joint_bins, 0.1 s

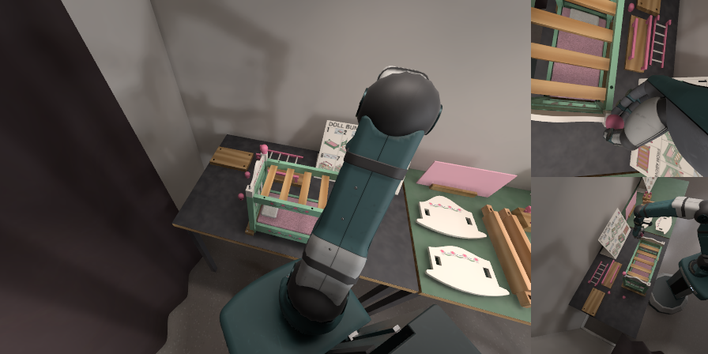R joints 54 25 96 59 -67, 320 -397 337, -59 -14 -80, 78 19 -60, 23, tips 15 28 124, 21 65 125, 3 67 125. Torso joints 727. Base. Camera 9 139 895, 57 -29 -77, -45 -89 0

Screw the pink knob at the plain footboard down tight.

131 130 125 129 169 22 128 128 128 128 128 128 128 128 128 128 128 128 128
